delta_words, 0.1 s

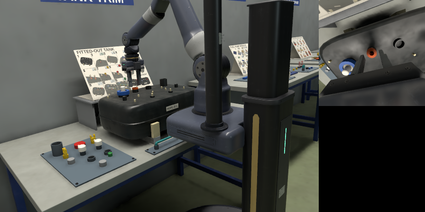R -144 217 1279, 0 100 0, 74 0 67, 44. Base. Camera 447, -2 26 96, 100 7 0

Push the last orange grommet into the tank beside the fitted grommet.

R right 17 up 34 away 10 tipaway 0 B500500500
